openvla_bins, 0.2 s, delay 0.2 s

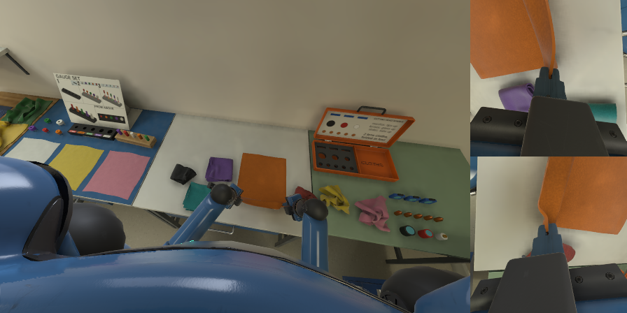R 232 220 791, -12 20 97, -32 -94 15, 3. L 7 187 813, 24 25 94, -60 80 -6, 3. Base. Head 10 58. Camera 1688, 0 -53 -85

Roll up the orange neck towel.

127 132 127 125 129 127 0 128 132 128 125 126 129 7 128 128 128 128 128
